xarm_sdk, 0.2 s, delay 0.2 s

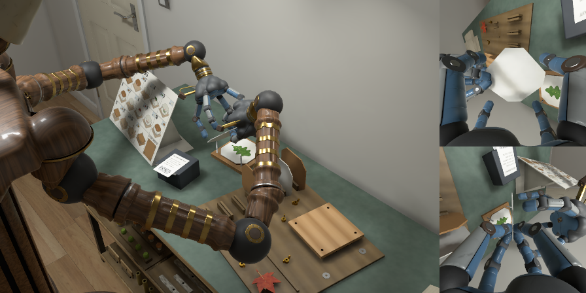R 699 -123 246, 13 69 -71, 79 36 50, 5, tips 0 -13 178, 12 0 179, 0 12 179, -12 -1 179. L 715 -49 220, -14 -70 -70, -61 62 -50, 152, tips 0 86 179, 85 0 179, 0 -85 179, -85 0 179. Base. Camera -179 -1156 1193, 49 63 -60, 76 -64 -5
right.set_servo_cartesian([698.5, -122.7, 245.9, 144.8, -30.1, 133.8])
right.set_gripper_position(20)
right.move_thumb(0.0, -12.5, 178.2)
right.move_index(11.9, 0.1, 178.8)
right.move_middle(0.4, 11.7, 178.7)
right.move_ring(-11.6, -0.7, 178.7)
left.set_servo_cartesian([715.3, -49.0, 220.1, -144.5, -30.9, -155.5])
left.set_gripper_position(660)
left.move_thumb(0.0, 85.9, 179.0)
left.move_index(85.4, -0.1, 178.9)
left.move_middle(0.0, -85.4, 178.8)
left.move_ring(-85.3, 0.2, 178.9)
base.move(0.0, 0.0, 0.0)

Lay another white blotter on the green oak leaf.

right.set_servo_cartesian([698.9, -123.2, 245.7, 144.8, -30.1, 133.8])
right.set_gripper_position(0)
right.move_thumb(0.0, -5.4, 174.1)
right.move_index(-0.1, -2.9, 172.8)
right.move_middle(-0.6, 0.7, 172.7)
right.move_ring(-0.6, 3.3, 172.7)
left.set_servo_cartesian([714.9, -66.6, 197.7, -144.3, -31.2, -154.9])
left.move_thumb(0.0, 86.0, 179.0)
left.move_index(85.2, -0.1, 178.8)
left.move_middle(0.0, -85.8, 178.7)
left.move_ring(-85.6, 0.2, 178.9)
base.move(0.1, 0.1, 0.0)
